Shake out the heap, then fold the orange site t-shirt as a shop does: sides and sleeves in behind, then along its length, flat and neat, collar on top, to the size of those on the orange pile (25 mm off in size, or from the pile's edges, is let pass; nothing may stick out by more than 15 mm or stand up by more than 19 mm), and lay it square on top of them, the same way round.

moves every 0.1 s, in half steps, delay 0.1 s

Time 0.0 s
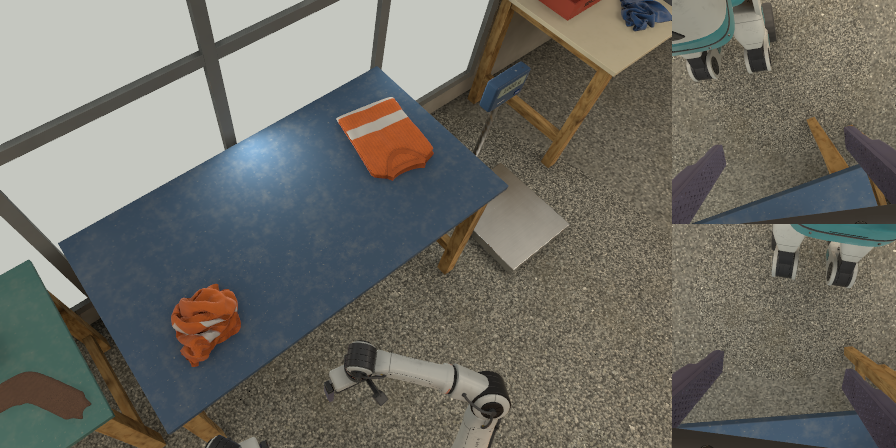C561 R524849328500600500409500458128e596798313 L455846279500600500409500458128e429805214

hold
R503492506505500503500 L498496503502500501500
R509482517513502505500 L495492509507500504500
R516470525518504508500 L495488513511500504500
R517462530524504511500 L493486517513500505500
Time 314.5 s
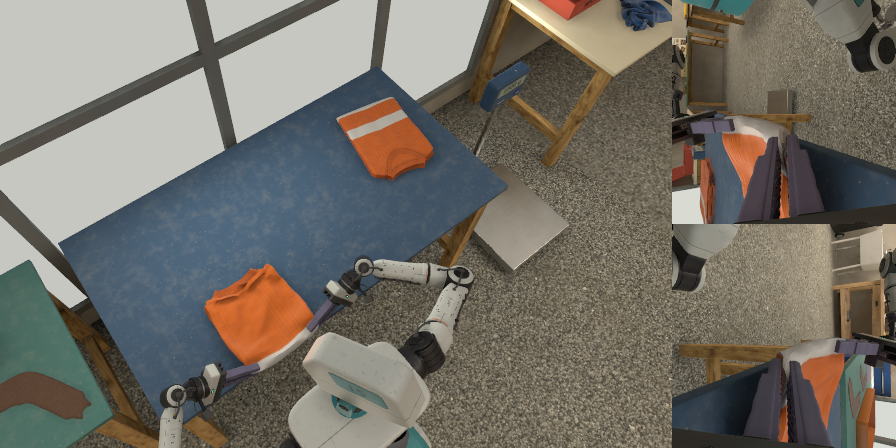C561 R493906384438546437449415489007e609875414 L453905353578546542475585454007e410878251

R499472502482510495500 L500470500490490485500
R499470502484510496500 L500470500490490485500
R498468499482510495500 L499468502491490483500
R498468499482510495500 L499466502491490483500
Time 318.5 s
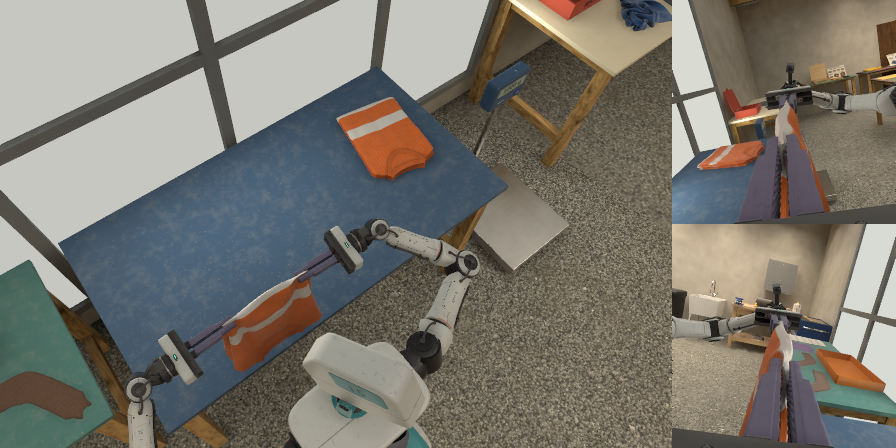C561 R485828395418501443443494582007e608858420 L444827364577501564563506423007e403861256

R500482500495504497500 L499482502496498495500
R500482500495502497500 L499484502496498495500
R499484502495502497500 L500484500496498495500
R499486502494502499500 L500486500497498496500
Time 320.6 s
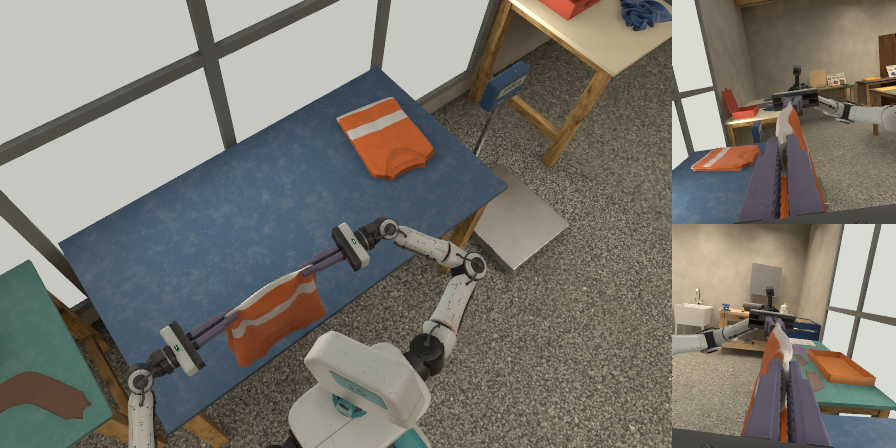C561 R490822398413500451451500587007e616856414 L448821370579500561561500421007e400859266

B500500458
B500500453
R502498501 B500500447
L502498501 B500500442
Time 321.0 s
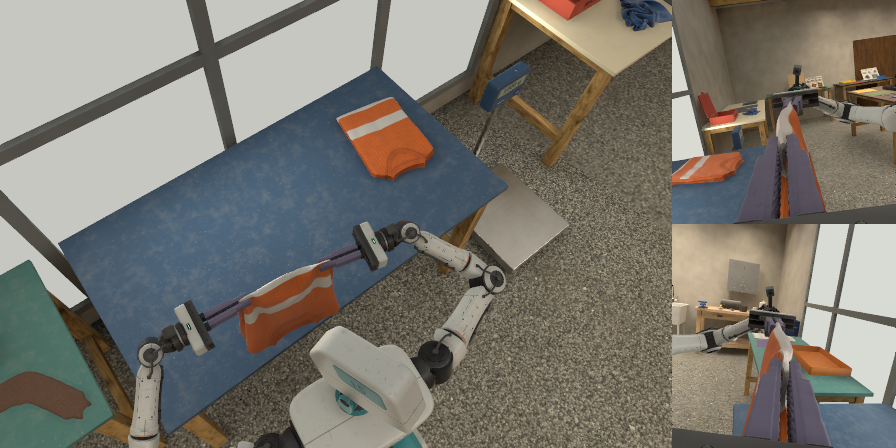C561 R503822403407500463463500593007e631856401 L458821381587500550550500413007e396859285

B500500437
B500500433
R500500500500502500500 L500500500 B500500430
B500500426
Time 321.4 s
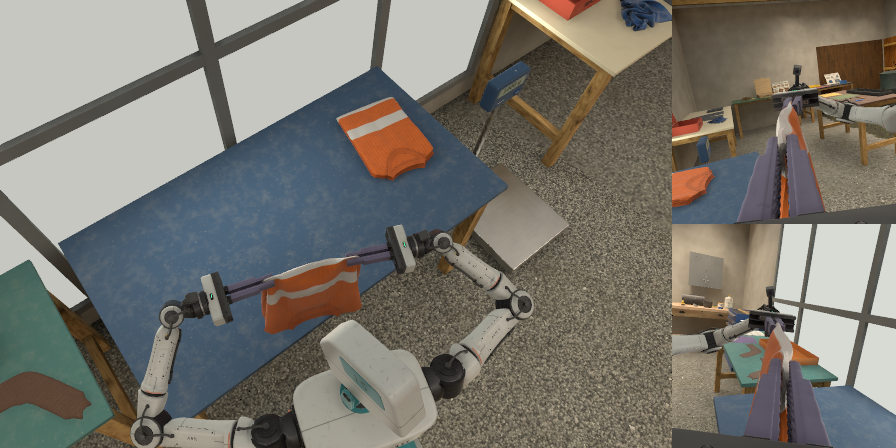C561 R524822407402500482482500598007e649856379 L475821394595500531531500405007e395859314

L500500500 B500500423
B500500421
B500500419
B500500418
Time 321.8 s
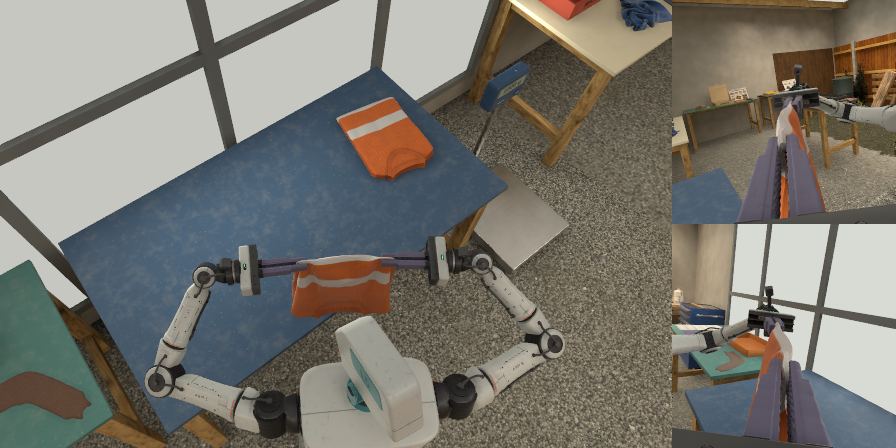C561 R548822406400500506506500600007e663856348 L498821405600500508508500400007e402859347

B500500417
B500500417
R501500498 B500500417
B500500418
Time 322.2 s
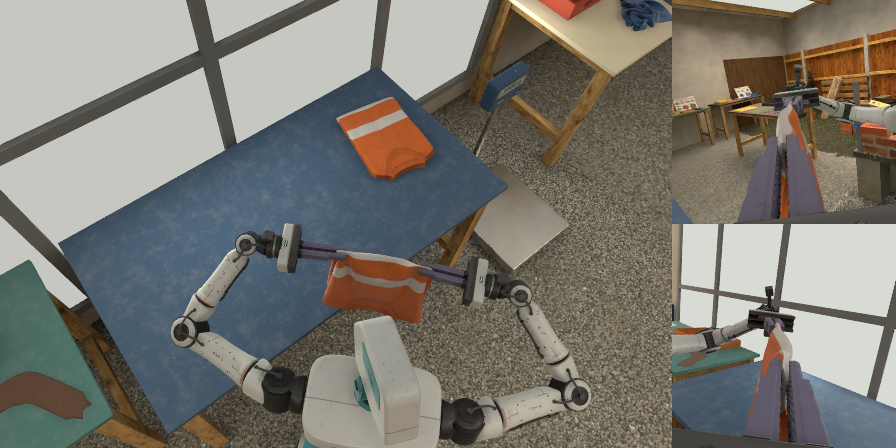C561 R574822399405500531531500595007e670856314 L525821411598500482482500402007e417859378

R500500500 B500500419
B500500421
B500500423
B500500426
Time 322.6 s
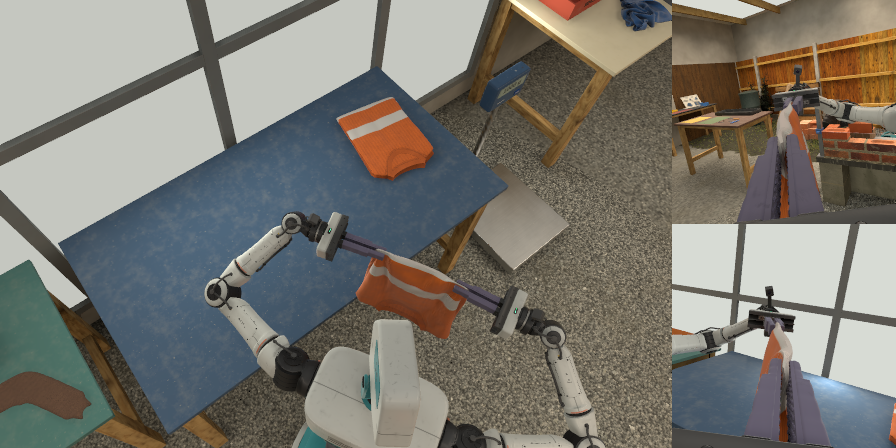C561 R596822386416500554554500584007e669856280 L551821409591500459459500409007e438859404

B500500429
B500500434
B500500438
B500500442
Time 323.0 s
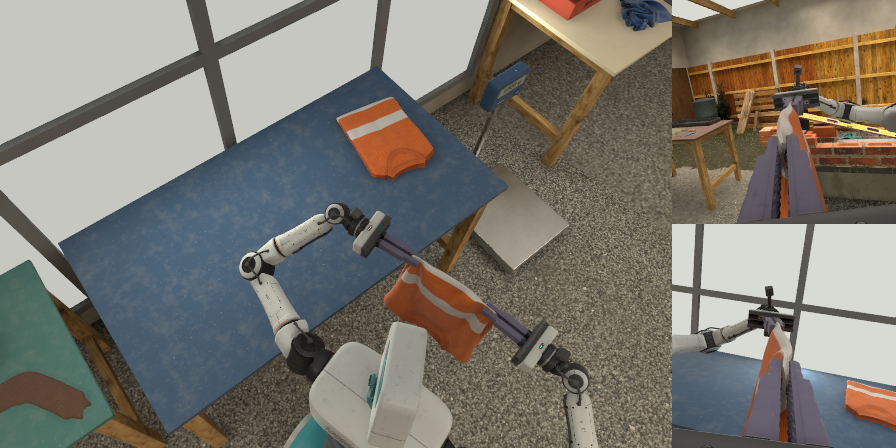C561 R612822370429500570570500571007e661856252 L573821403580500440440500420007e461859422

B500500447
B500500453
B500500459
R499500502 L497500501 B500500464
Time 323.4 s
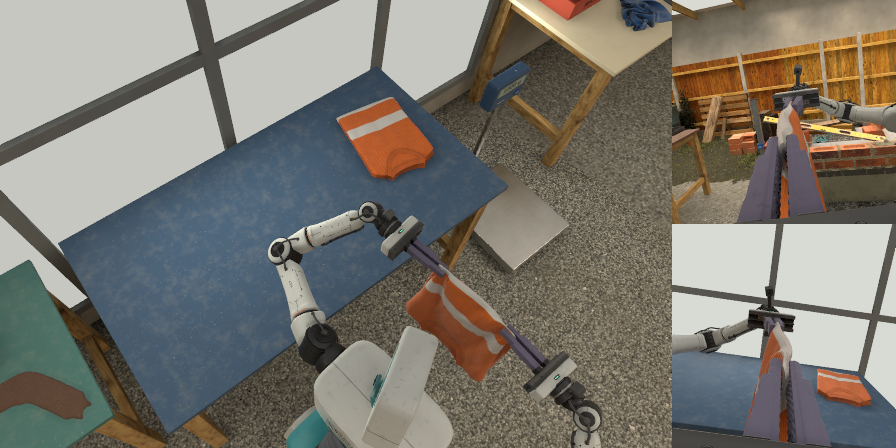C561 R621822357441500581581500559007e652856234 L588821395570500429429500430007e479859431

B500500470
B500500477
B500500484
R499498502 L499500502 B500500490
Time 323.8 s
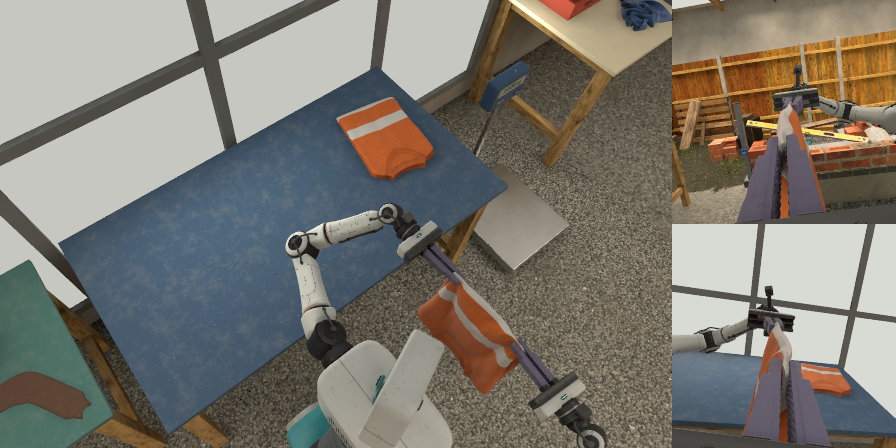C561 R625822349448500585585500552007e646856225 L596821390564500423423500436007e489859434

hold
hold
hold
hold
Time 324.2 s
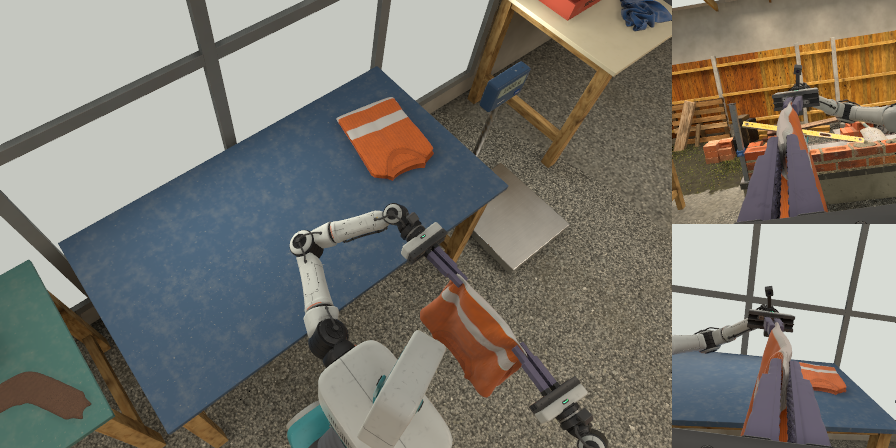C561 R626822349449500586586500551007e646856225 L596821390563500422422500437007e489859435

hold
hold
hold
hold
